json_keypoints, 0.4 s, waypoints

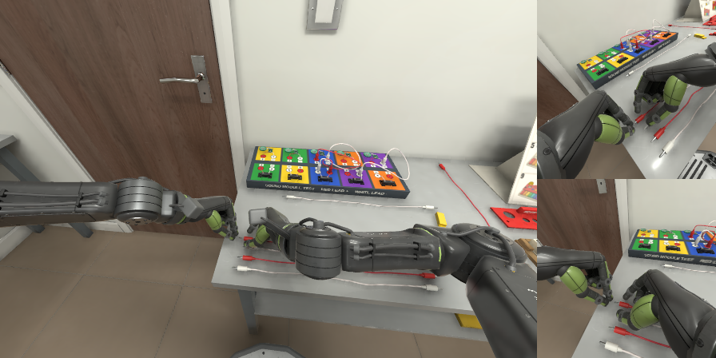R 370 81 36, 0 63 -78, 100 -3 -3, 11, tips 15 29 124, 15 65 126, 6 44 74, -10 40 66, -21 39 60. L 375 123 37, -15 -39 -91, -94 35 0, 0, tips 15 -38 125, 17 -50 125, 6 -43 72, -10 -41 64, -21 -39 58. Base. Head 6 42. Camera 104 10 467, 74 7 -67, 10 -100 0
{"right": {"points": [369.9, 5.7, 129.4, 354.4, 81.6, 36.5, 384.9, 80.6, 35.6], "thumb": [15.0, 28.9, 124.3], "index": [15.3, 65.0, 125.5], "middle": [6.1, 43.7, 74.3], "ring": [-9.7, 40.2, 66.1], "little": [-21.1, 39.1, 59.7]}, "left": {"points": [392.3, 170.0, 146.4, 365.2, 126.8, 37.3, 383.9, 119.7, 37.3], "thumb": [14.6, -38.5, 124.8], "index": [17.3, -49.8, 125.1], "middle": [6.2, -43.4, 72.2], "ring": [-9.8, -40.8, 64.3], "little": [-21.1, -39.2, 58.0]}, "base": [0.0, 0.0, 0.000], "head": [0.100, 0.733]}

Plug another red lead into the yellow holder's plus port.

{"right": {"points": [374.0, 5.0, 121.8, 362.5, 81.8, 29.3, 388.4, 80.6, 28.8], "thumb": [15.0, 31.9, 123.8], "index": [15.3, 63.0, 125.0], "middle": [5.7, 43.7, 73.8], "ring": [-9.8, 40.5, 65.4], "little": [-21.0, 39.1, 58.7]}, "left": {"points": [396.7, 163.6, 139.2, 369.2, 120.5, 30.2, 387.8, 113.3, 30.1], "thumb": [14.6, -42.0, 123.8], "index": [17.5, -50.6, 125.0], "middle": [6.2, -43.4, 72.6], "ring": [-9.8, -40.8, 64.6], "little": [-20.9, -39.3, 58.4]}}
